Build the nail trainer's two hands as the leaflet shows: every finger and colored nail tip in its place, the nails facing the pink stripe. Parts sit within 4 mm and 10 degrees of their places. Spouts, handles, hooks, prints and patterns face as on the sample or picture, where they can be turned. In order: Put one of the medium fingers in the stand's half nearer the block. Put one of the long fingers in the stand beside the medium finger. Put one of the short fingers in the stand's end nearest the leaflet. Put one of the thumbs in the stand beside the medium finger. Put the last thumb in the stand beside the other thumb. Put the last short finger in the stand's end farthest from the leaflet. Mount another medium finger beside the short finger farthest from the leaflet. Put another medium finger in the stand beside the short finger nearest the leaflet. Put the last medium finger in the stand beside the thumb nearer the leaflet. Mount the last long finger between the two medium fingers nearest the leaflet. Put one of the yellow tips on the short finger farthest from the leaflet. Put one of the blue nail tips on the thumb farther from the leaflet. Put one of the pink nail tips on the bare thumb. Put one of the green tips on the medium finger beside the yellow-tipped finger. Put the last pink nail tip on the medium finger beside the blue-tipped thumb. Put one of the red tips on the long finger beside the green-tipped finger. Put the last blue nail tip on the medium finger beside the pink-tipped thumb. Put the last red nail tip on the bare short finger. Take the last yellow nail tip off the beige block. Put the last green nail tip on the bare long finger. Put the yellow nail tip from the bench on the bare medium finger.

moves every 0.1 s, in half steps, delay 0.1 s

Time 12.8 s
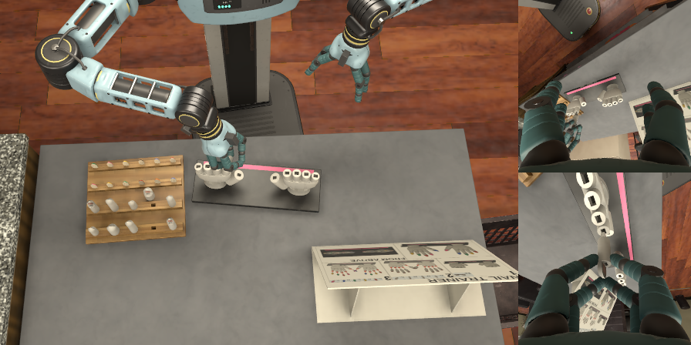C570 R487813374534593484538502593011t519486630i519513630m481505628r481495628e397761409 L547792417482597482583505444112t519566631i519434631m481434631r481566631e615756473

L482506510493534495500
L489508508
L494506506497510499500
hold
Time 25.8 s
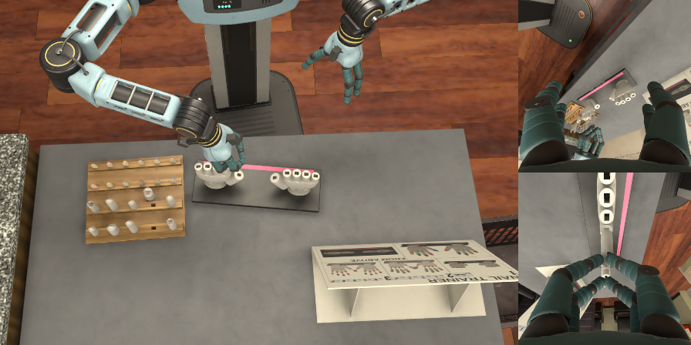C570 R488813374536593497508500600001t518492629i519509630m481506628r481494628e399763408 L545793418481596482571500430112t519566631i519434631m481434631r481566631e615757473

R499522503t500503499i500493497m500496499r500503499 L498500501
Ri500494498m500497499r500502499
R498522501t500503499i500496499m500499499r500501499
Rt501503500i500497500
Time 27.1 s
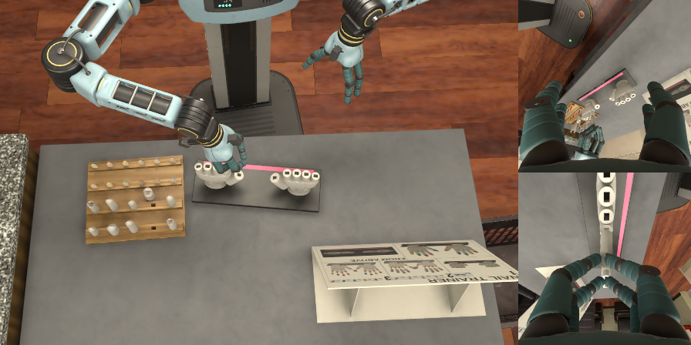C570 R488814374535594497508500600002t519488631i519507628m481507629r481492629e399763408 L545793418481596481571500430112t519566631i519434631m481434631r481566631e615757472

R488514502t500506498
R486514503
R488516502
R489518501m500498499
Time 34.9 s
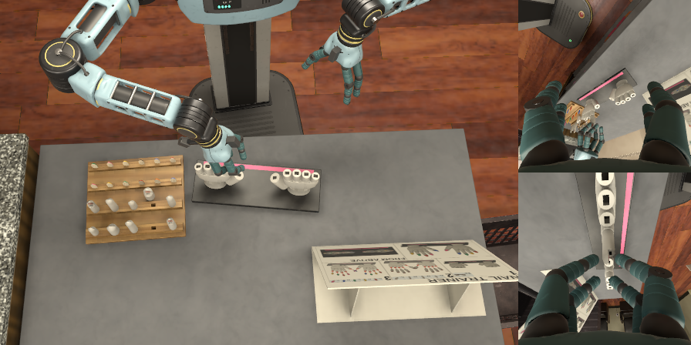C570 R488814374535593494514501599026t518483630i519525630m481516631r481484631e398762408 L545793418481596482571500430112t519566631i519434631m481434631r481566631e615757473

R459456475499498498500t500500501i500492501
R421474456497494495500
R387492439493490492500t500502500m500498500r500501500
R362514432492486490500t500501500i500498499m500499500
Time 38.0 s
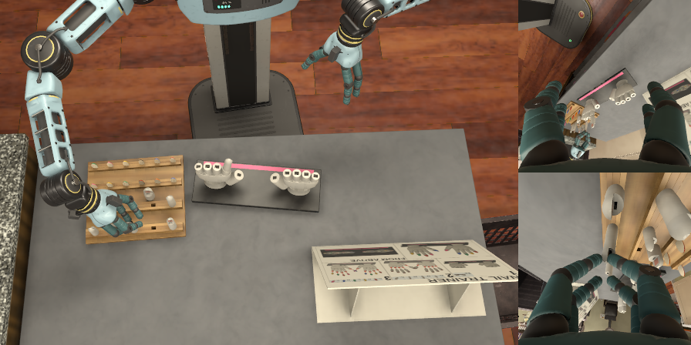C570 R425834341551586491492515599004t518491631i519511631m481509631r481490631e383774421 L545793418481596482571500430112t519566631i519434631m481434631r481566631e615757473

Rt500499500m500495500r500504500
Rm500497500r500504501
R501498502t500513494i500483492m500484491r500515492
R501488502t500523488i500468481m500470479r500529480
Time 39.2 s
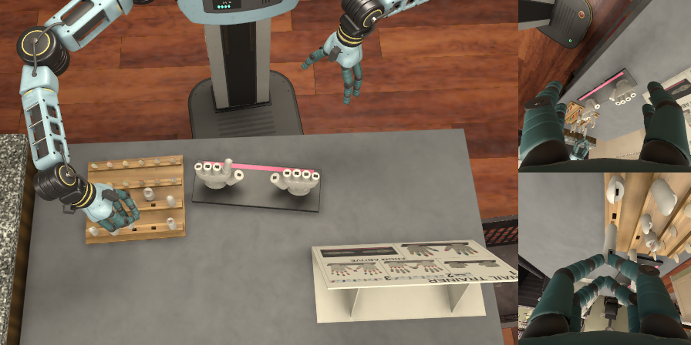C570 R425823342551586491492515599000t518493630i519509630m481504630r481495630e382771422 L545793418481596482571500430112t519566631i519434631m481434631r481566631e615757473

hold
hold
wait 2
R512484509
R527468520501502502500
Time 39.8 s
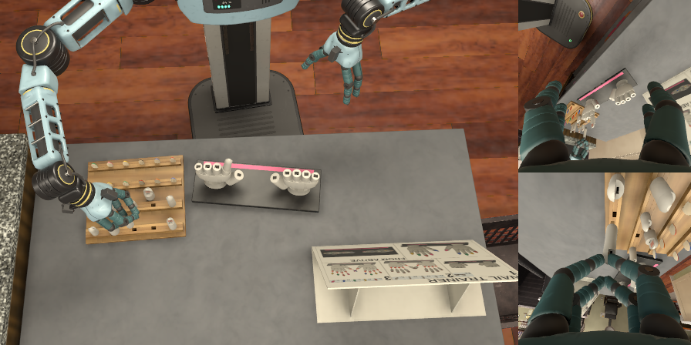C570 R425822342551586491492515599000t518493630i519509630m481504630r481495630e382771422 L545793418481596482571500430112t519566631i519434631m481434631r481566631e615757473

R558448539501506502500e484476513
R588440557502512504500
R612436571502516504500
R626438579502518504500
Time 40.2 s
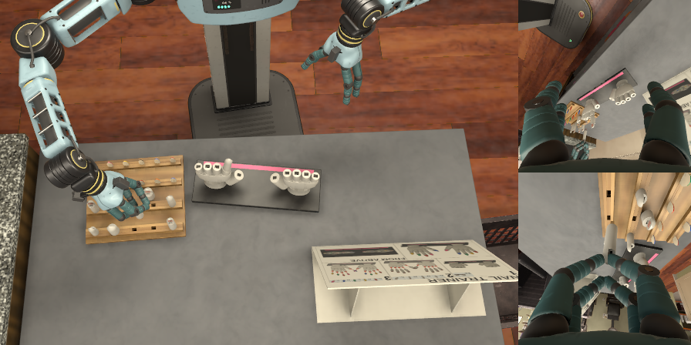C570 R437814348549587489497514599000t518493630i519509630m481504630r481495630e379767425 L544793418481597482571500430112t519566631i519434631m481434631r481566631e615757473

R632442583501518502500
R635446584501520502500
R636452585501520502500
R634458586501520502500
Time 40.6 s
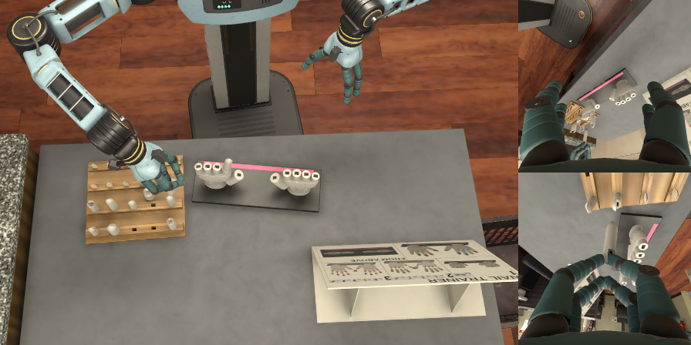C570 R458805361546588484508514599000t518493630i519509630m481504630r481495630e380764424 L545793418481597482571500430112t519566631i519434631m481434631r481566631e615757473

R624468580503516501500e538478461
R607480571502512499500e541478462
R580496554502508499500
R555508538
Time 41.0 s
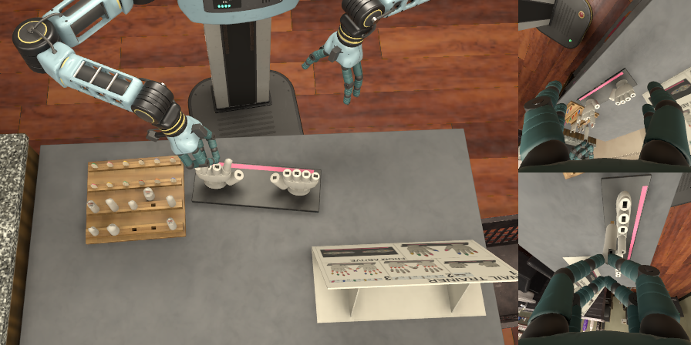C570 R476801372543588481516513598000t518493630i519509630m481504630r481495630e385761418 L545793418481596482571500430112t519566631i519434631m481434631r481566631e615756473

R529514523
R513514511
hold
R499506503t500526484i500461469
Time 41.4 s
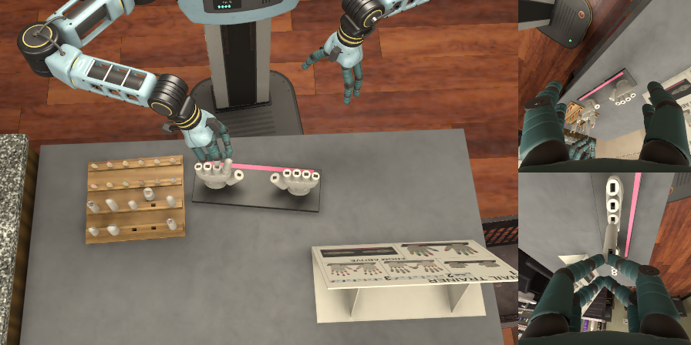C570 R480803374544588481517513598000t518493630i519509630m481504630r481495630e387761417 L545793418481596482571500430112t519566631i519434631m481434631r481566631e615757473

hold
hold
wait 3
R498504501
R498508501498500501500
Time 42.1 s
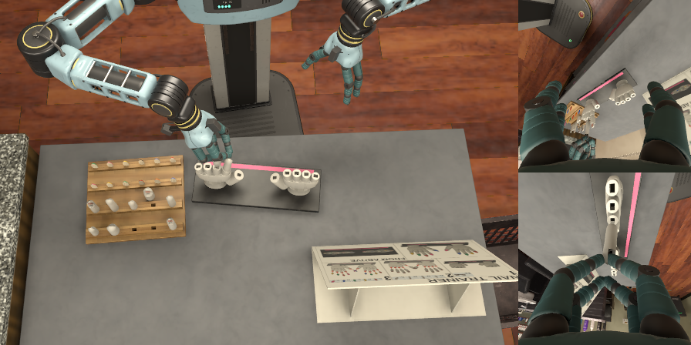C570 R480804374544588481517513598000t518493630i519509630m481504630r481495630e387761417 L545793418481596482571500430112t519566631i519434631m481434631r481566631e615757473

R498512501
R498512501
R498514501
R497514504
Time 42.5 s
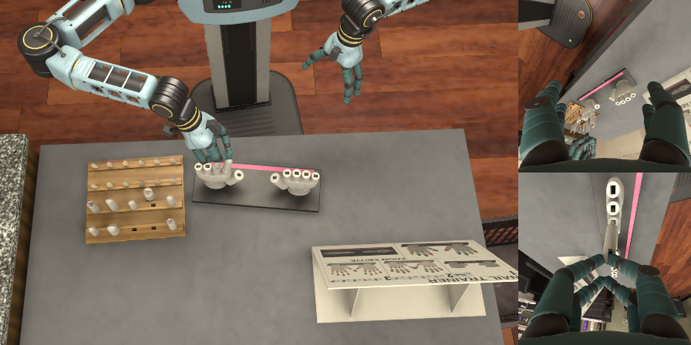C570 R480806374543588480517513598000t518493630i519509630m481504630r481495630e387762417 L545793418481596482571500430112t519566631i519434631m481434631r481566631e615757473

R497512504
hold
hold
hold
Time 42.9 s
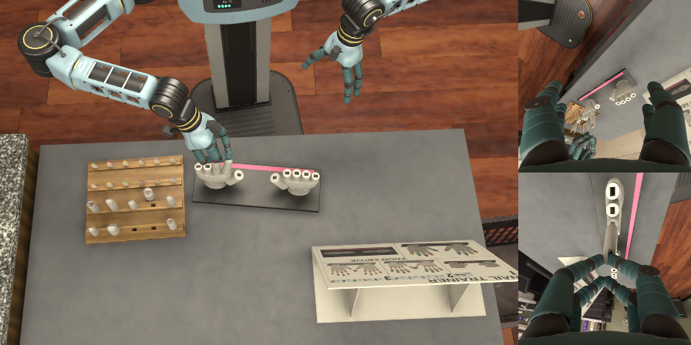C570 R480806375543588480517514598000t518493630i519509630m481504630r481495630e386762417 L545793418481596481571500430112t519566631i519434631m481434631r481566631e615757473

R500512500
R498516501
R498520501
R498524501
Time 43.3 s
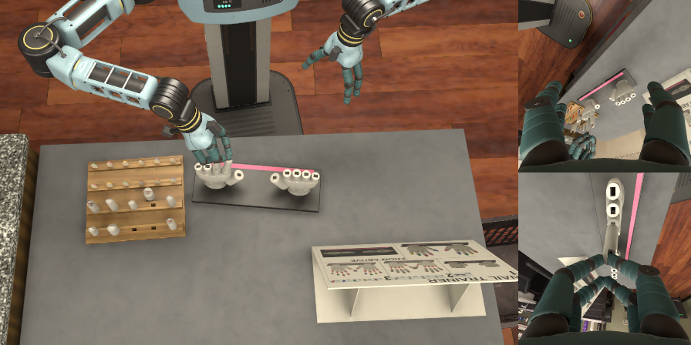C570 R480807374543588480517514598000t518493630i519509630m481504630r481495630e387762417 L545793418481596481571500430112t519566631i519434631m481434631r481566631e615757473

R498526501
R498528501t501527482i500462471
hold
hold
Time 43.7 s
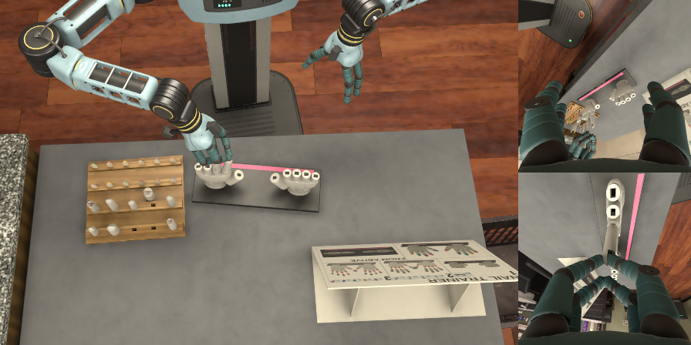C570 R480808374543588480517514598000t518493630i519509629m481504630r481495630e387763417 L545793418481596481571500430112t519566631i519434631m481434631r481566631e615757472

hold
hold
R499526503502502499500
R499532503502506499500
R499538503502508499500
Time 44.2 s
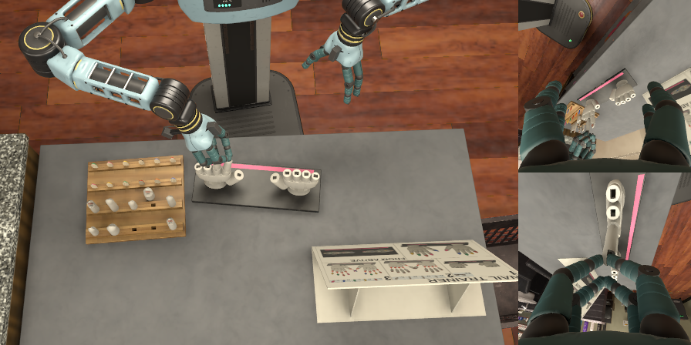C570 R480809374543588479518514597000t518492630i519508629m481504630r481495630e387763417 L545793419481596481571500430112t519566631i519434631m481434631r481566631e615757472

R498538501502508499500
R499534503
hold
hold
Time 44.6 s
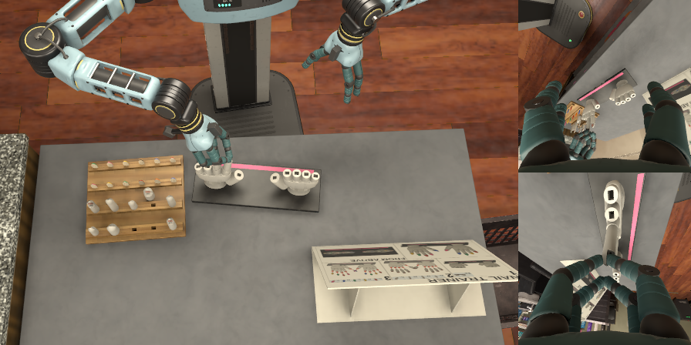C570 R480810375542588477521515597000t518492630i519508629m481504630r481495630e387763417 L545793419481596481571500430112t519566631i519434631m481434631r481566631e615757472

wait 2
R498516501t501515493i500479489m500479487r500520488
R498504501t500500501i500499500m500499500r500499500
R498500501t500498500i500502500m500502500r500498500
R498498501t500496500i500504500m500504500r500497500
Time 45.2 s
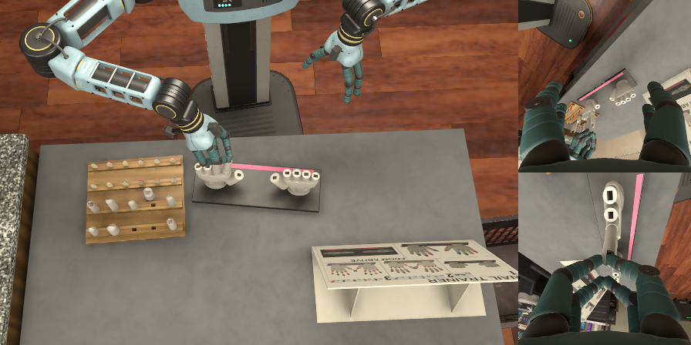C570 R480810375541588478521514597002t518490631i519509629m481505631r481493631e387763417 L545793418481596481571500430112t519566631i519434631m481434631r481566631e615757472

Rt500494500i500508501m500510500r500493500
R500492504t501493500i500510502m500510500r500492500
R500478504t501496500i500512502
R498464501t501499500i500511502
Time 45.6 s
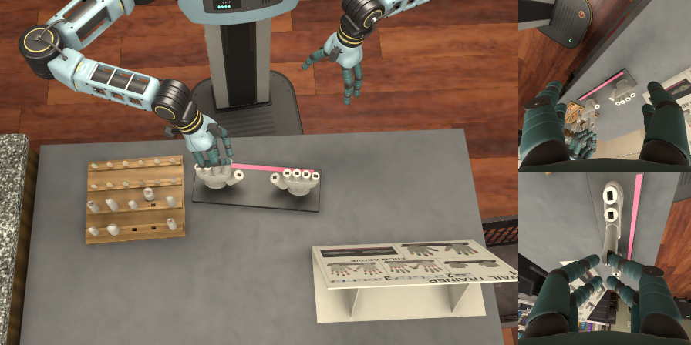C570 R480810375542588479521514597015t518484630i519515630m481514631r481486631e386763417 L545793418481596482571500430112t519566631i519434631m481434631r481566631e615757473

R484456495i500501501
R464460488500496500500t500500501i500497501
R428480478500492500500i500495500r500499500
R398500467501486497500t500501500i500495500m500499500r500501500
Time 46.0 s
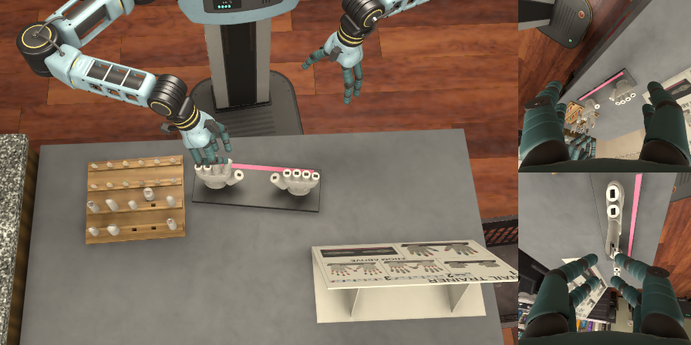C570 R477803373542588479520514597020t519483631i519519631m481517631r481484631e384762419 L545793418481596482571500430112t519566631i519434631m481434631r481566631e615757473

R374526462501480497500t500503499i500495498m500494498r500505499
R363542459501478497500t500501500i500499500m500499500r500499500
R362554457499476498500t500504499i500494498m500494498r500505498
R362562457498476496500t500499501i500501501m500502501r500499501
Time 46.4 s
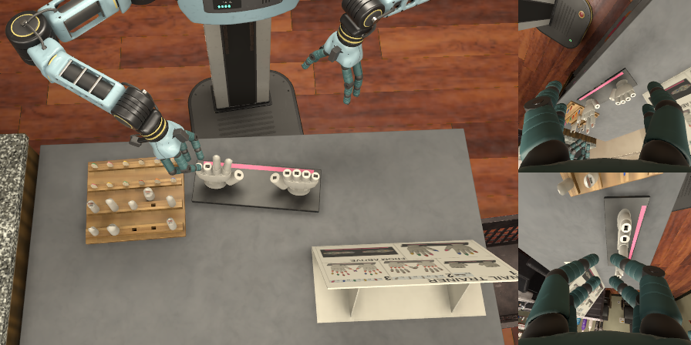C570 R457807367546587484510513599014t519485631i519515631m481514630r481485630e376765429 L545793418481596481571500430112t519566631i519434631m481434631r481566631e615757473

R368570458498476496500t500500501i500500501
R371572461498478496500i500502501m500503501
R388570466498482496500
R405564472497484499500e498506501
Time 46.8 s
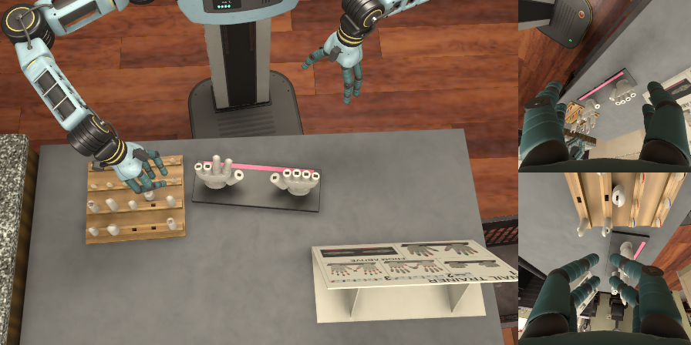C570 R436818361550586490498513599014t519485632i519515631m481515631r481485631e373768434 L545793418481596481571500430112t519566631i519434631m481434631r481566631e615757473

R433554482t500500499
R455542488498494501500
R476530493
R487520498
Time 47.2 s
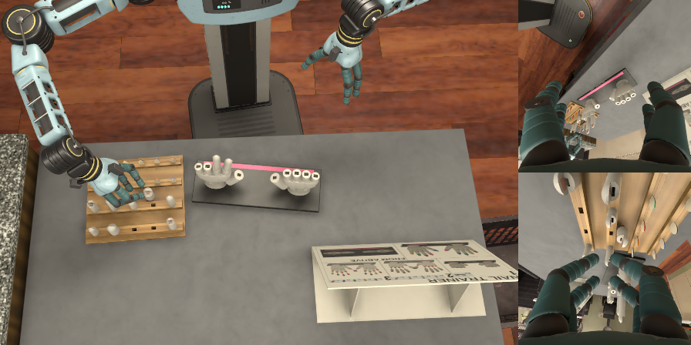C570 R425827357551586492492514599014t519485631i519515631m481515631r481485631e373769434 L545793418481596482571500430112t519566631i519434631m481434631r481566631e615757473

R496510500
hold
hold
hold
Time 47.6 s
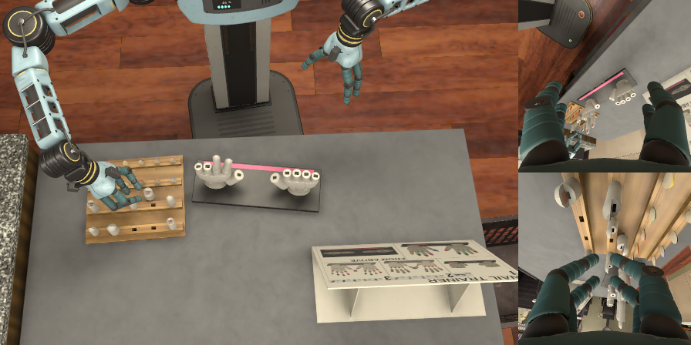C570 R424829357551586492492514599014t519485631i519515631m481515631r481485631e373769434 L545793418481596482571500430112t519566631i519434631m481434631r481566631e615757473

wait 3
R501516502
R502534504
R502552504
R501558502498502501500
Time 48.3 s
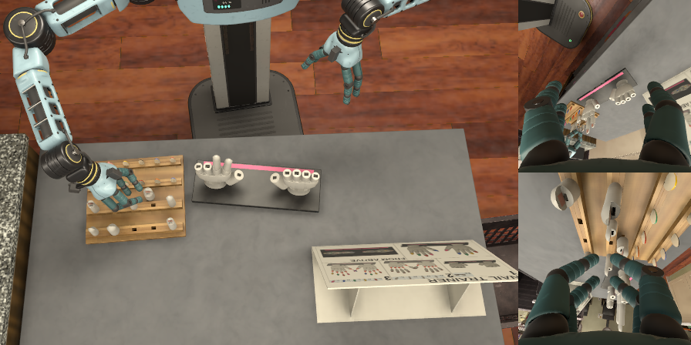C570 R424833357551586492492514599014t519485631i519515631m481515631r481485631e373770433 L545793418481596482571500430112t519566631i519434631m481434631r481566631e615757473

R501552502
R501540502t500504500i500495500m500495500r500505500
R501524502
R499512503t500504500i500495500r500506500
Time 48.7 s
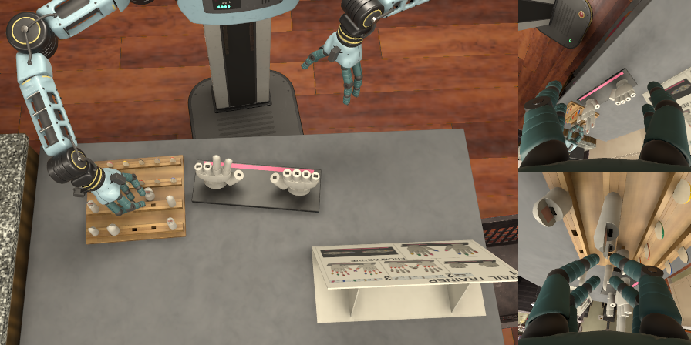C570 R424841357551586492492514599008t519488631i519512631m481513631r481488631e374772432 L545793418481596482571500430112t519566631i519434631m481434631r481566631e615757473

Rt500504500i500495500m500495500r500506500
Rt500504500i500495500m500495500r500506500
Rt500499500i500499500m500495500r500505500
Rt500501500i500498499m500497500r500502500
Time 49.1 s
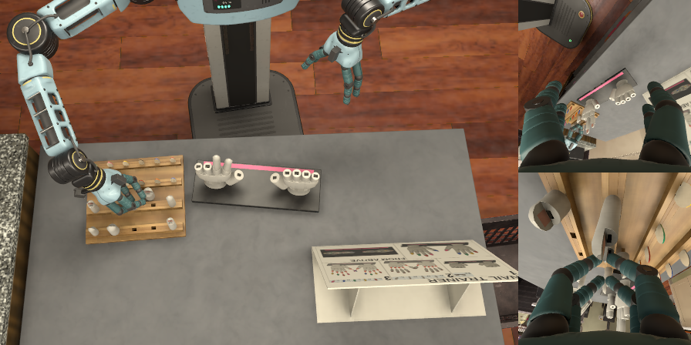C570 R424841357550586491492514599004t519490631i519510632m481508631r481493632e374772432 L545793418481596482571500430112t519566631i519434631m481434631r481566631e615757473

Rt500511495i500482491m500485492r500516491
R501498502t500522487i500468479m500470479r500530478
R501490502t500529481i500460468m500462468r500539467
R501478502t500527482r500537468
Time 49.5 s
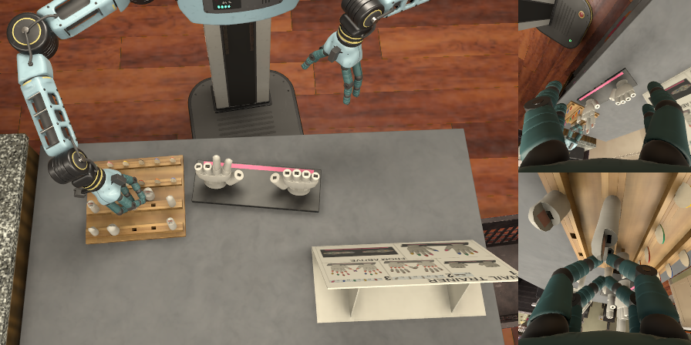C570 R424841357550586492492514599000t519492630i519508631m481505630r481496630e374772432 L545793418481596482571500430112t519566631i519434631m481434631r481566631e615757473

R501460502t500526484m500464470
R501448502
R501442502
R501446502
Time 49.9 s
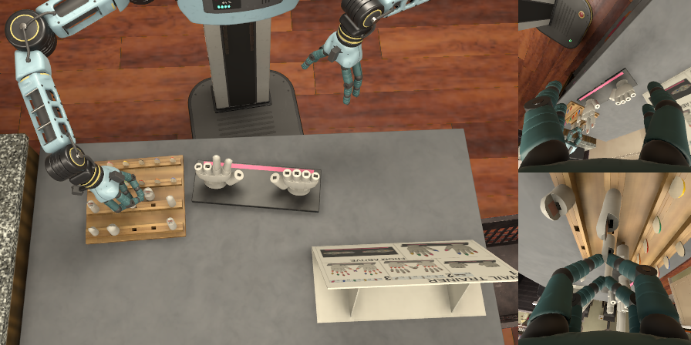C570 R424834357550586491493514599000t519492630i519508631m481505630r481496630e373771433 L545793418481596482571500430112t519566631i519434631m481434631r481566631e615757473

R501460502
hold
hold
hold
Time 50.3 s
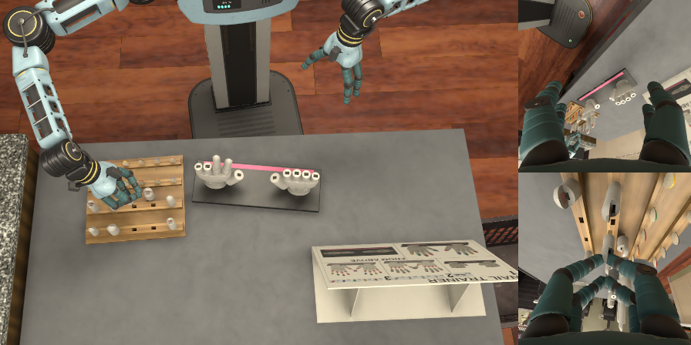C570 R424829357550586491492514599000t519492630i519508631m481505630r481496630e373770434 L545793418481596482571500430112t519566631i519434631m481434631r481566631e615757473

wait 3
R509478504
R521456505
R555430509501500502500
R593420515502500504500
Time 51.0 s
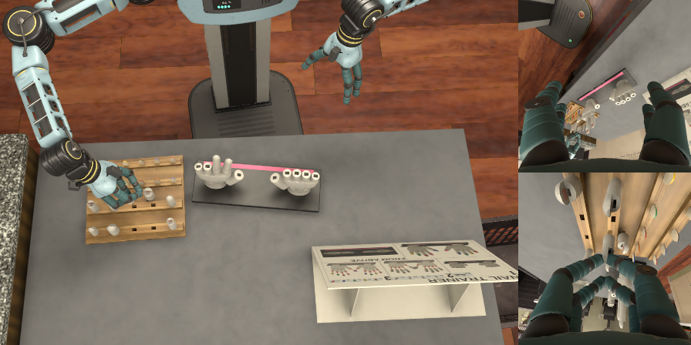C570 R426826357550586491493514599000t519492630i519508631m481505630r481496630e373769434 L544793418481596482571500430112t519566631i519434631m481434631r481566631e615757473

R629422518501500506500
R650430520502502508500e537480443
R662442521502502508500e554478432
R665452522501502506500e564478426
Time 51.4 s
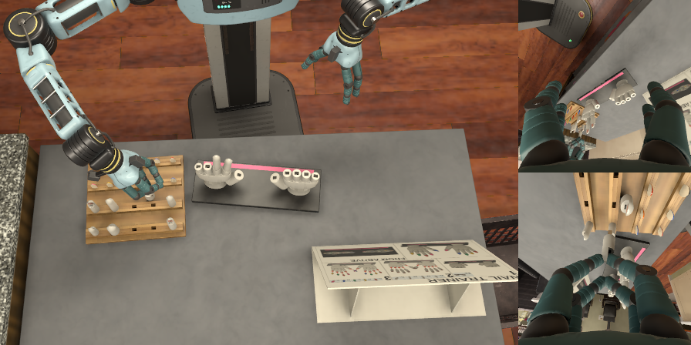C570 R446814359547588492493513599000t519492630i519508631m481505630r481496630e378766426 L545793418481596482571500430112t519566631i519434631m481434631r481566631e615757473

R667462522501502506500e579478420
R668468524501502506500
R670472523501502506500
R671478525501502506500
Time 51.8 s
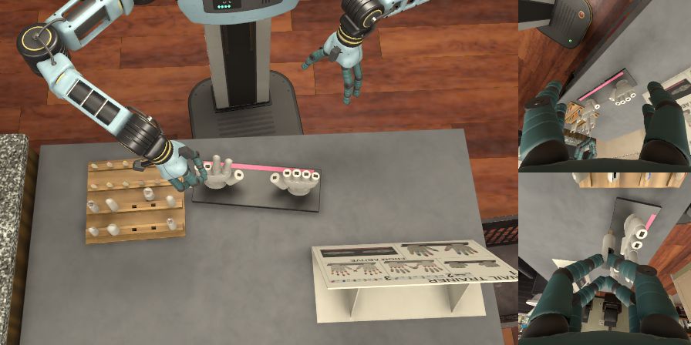C570 R472808362543590492493512599000t519492630i519508631m481505630r481496630e392762413 L545793418481597482571500430112t519566631i519434631m481434631r481566631e615756473

R671482525501502506500
R671486525501502506500
R671490525501502506500e655474454
R672494522501502506500e663478468
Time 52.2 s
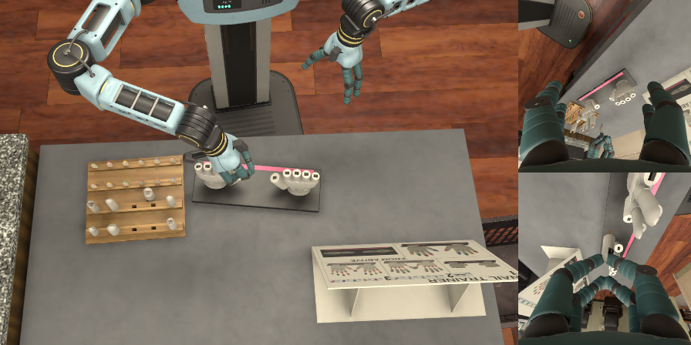C570 R500805365539592493494510599000t519492630i519508631m481505630r481496630e413759402 L545793418481597482571500430112t519566631i519434631m481434631r481566631e615757473

R672502522501502506500
R667508522501502506500
R656518522500502504500
R635526522499502503500
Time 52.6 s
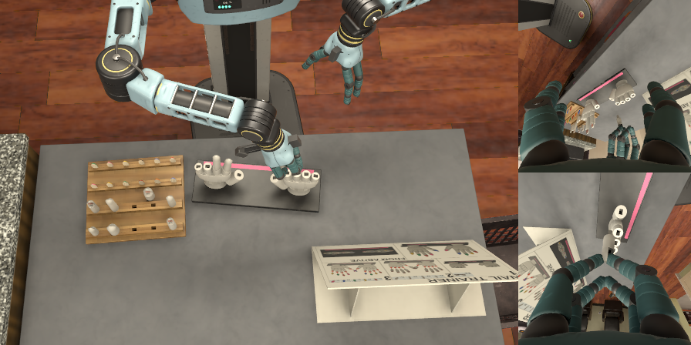C570 R528806368535594494494508599000t519492630i519508631m481505630r481496630e441757401 L545793418481596482571500430112t519566631i519434631m481434631r481566631e615757473

R598536517
R561540512t500525484i500461467
R528534505
R507526501
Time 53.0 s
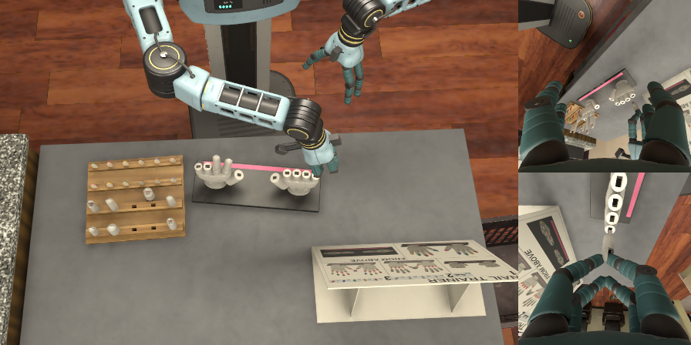C570 R544811371533594494494508600000t519492630i519508631m481505630r481496630e455760404 L545793418481596482571500430112t519566631i519434631m481434631r481566631e615757472

hold
hold
hold
R496500502
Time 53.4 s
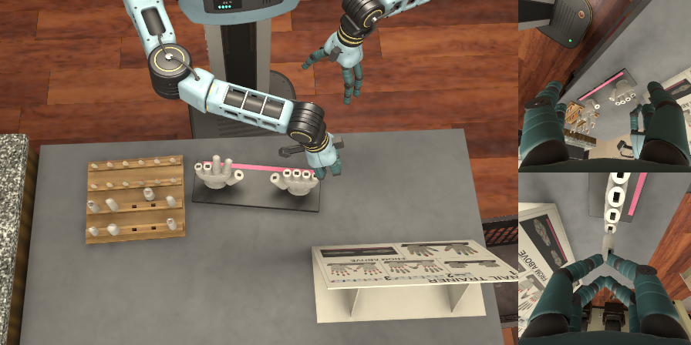C570 R545814370534594494495508599000t519492630i519508631m481505630r481496630e455761404 L545793418481596482571500430112t519566631i519434631m481434631r481566631e615757473

hold
hold
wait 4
R495498503
hold
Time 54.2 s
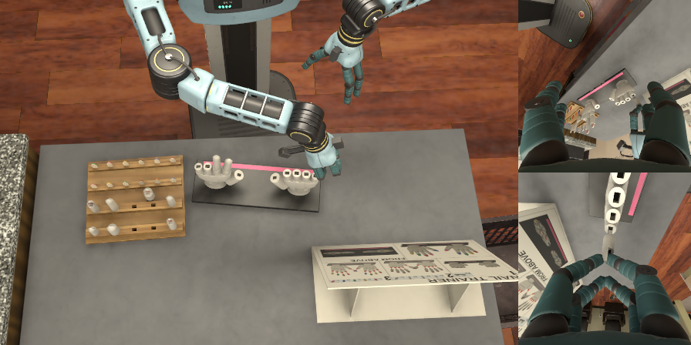C570 R545814370534594494495508599000t519492630i519508631m481505630r481496630e455761404 L545793418481596482571500430112t519566631i519434631m481434631r481566631e615757473

hold
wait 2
R498504501499500503500
R499510503
R497512504499500503500
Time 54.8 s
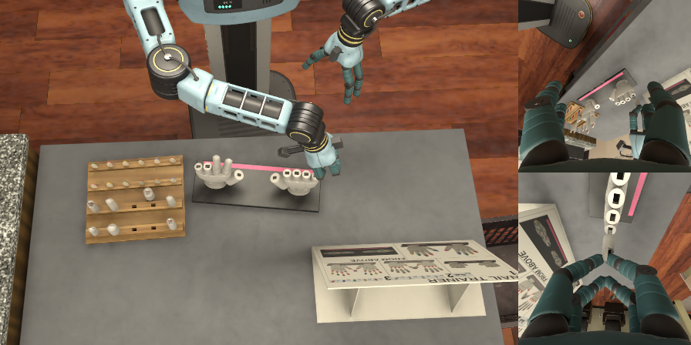C570 R544814370533594494495509599000t519492630i519508631m481505630r481496630e455761404 L545793418481596482571500430112t519566631i519434631m481434631r481566631e615757473

R495514503
R494514501
R494514501
R495510503
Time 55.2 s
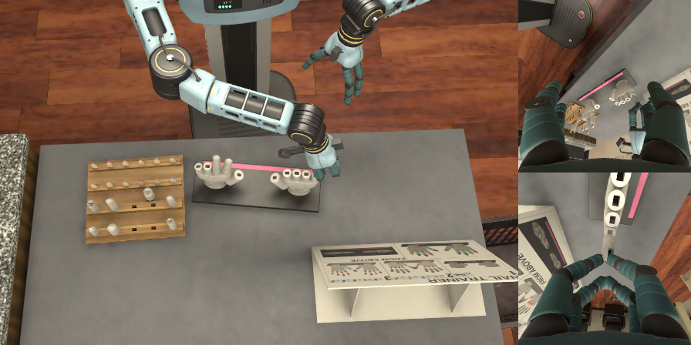C570 R544816370533594493495509599000t519492630i519507630m481505630r481496630e455762404 L545793418481596482571500430112t519566631i519434631m481434631r481566631e615757473

hold
hold
hold
R496514500
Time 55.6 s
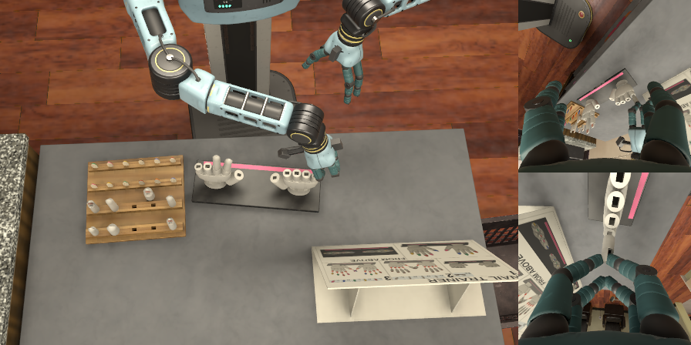C570 R544817371532594493495509599000t518492630i519507630m481505630r481496630e455762404 L545793418481596481571500430112t519566631i519434631m481434631r481566631e615757472

R495520503
R494524501
R494528501
R494532501i500462470
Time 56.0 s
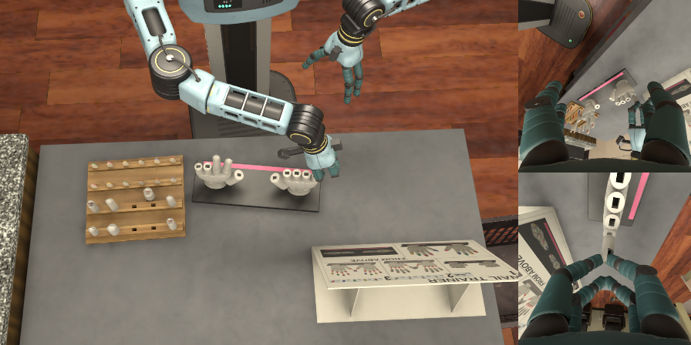C570 R544818371532594493494509599000t518492629i519507630m481505630r481496630e455763403 L545793418481596481571500430112t519566631i519434631m481434631r481566631e615757472

R494536501
R491538500
R491540500
hold
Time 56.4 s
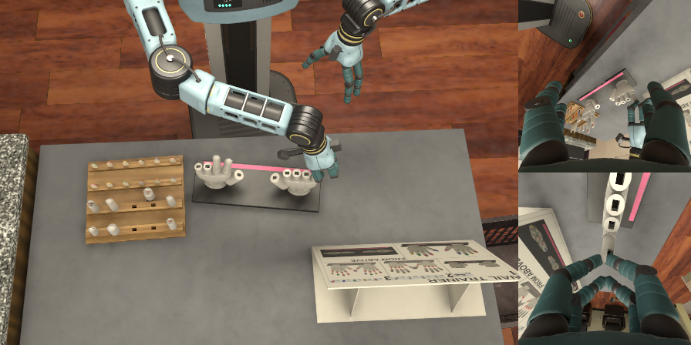C570 R544820371532594493494509599000t518491629i519506630m481505630r481496630e455764403 L545793419481596481571500430112t519566631i519434631m481434631r481566631e615757472

R494530501
hold
hold
hold
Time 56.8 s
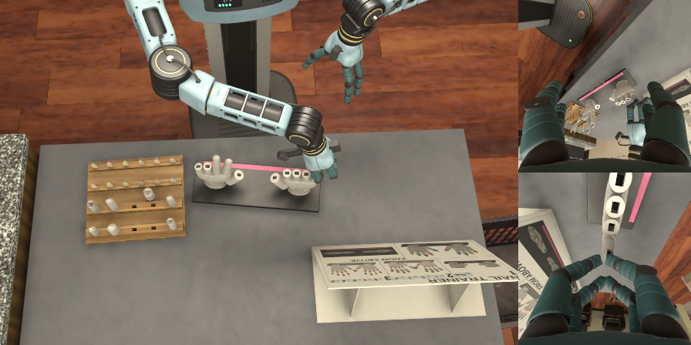C570 R544821371532594493494510599000t518490629i519506629m481505630r481496630e455764403 L545793419481596481571500430112t519566631i519434631m481434631r481566631e615757472

R496514500t500515493i500479488m500479487r500521487 L501510481502494504500t500488500i500512500m500512500r500488500
R496502502t500501500i500501500m500501500r500501500 L506518465504488507500
R497500499t500498500i500502500m500502500r500498500 L509526454510476515500t500489500i500511500m500511500r500489500
R497498499502500499500t500496500i500504500m500504500r500496500 L510526456513468520500t500489499i500510499m500510499r500490499
Rt501494500i500507501m500507500r500491500 L508524464515462524500t500489500i500511500m500511500r500489500
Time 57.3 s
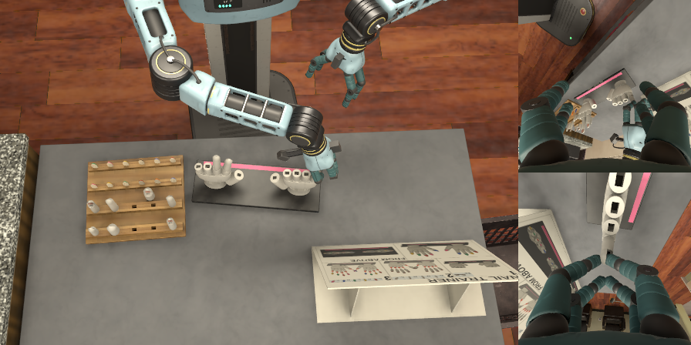C570 R544821370532595493494509599003t518488630i519508629m481508631r481494631e455764403 L546796413478596483576507436092t519554631i519446631m481446631r481554631e615758471

R498492501t501493501i500509502m500507500r500491500 L507524471516460525500t500489500i500511500m500511500r500489500
R501480502t501497501i500510502m500506500r500492500 L506522474516460525500t500488500i500512500m500512500r500488500
R498466501t500500501i500510502 L505522472518460524500t500495500i500511500m500511500r500489500
R482456496i500504501m500502500 L507522471518460524500t500495500i500504500m500504500r500496500
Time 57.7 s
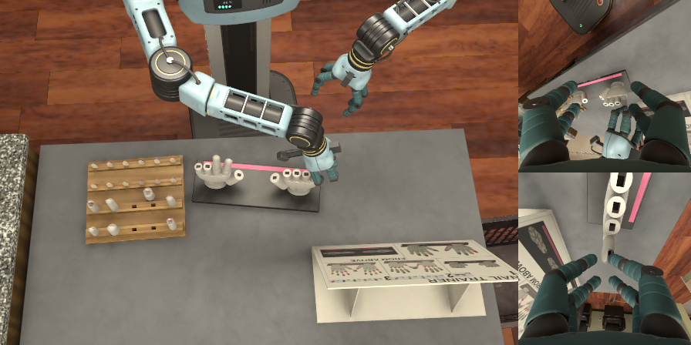C570 R544819370532595494494509599017t519482631i519516630m481515631r481485631e455763404 L547800408468594487586523455065t519539631i519458631m481458631r481542631e615761472

R453456489i500500501 L505522472520460523500t500497500i500505500m500505500r500495500
R413464479499500498500i500498500 L505522472522460524500t500494499i500508499m500508499r500492499
R377474471500498496500 L503524473522462524500t500498500i500503500m500503500r500497500
R354486466499498494500 L503524473524462523500t500493499i500510499m500510499r500490499
